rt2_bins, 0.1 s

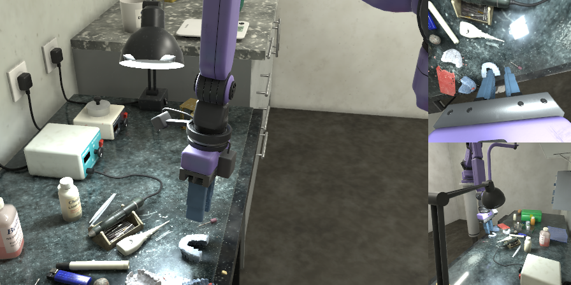R 480 -29 65, 4 14 -99, 42 -90 -11, 23. Camera 7 426 583, 59 -62 -51, -72 -69 0

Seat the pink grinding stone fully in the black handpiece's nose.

0 128 122 127 124 128 154 191
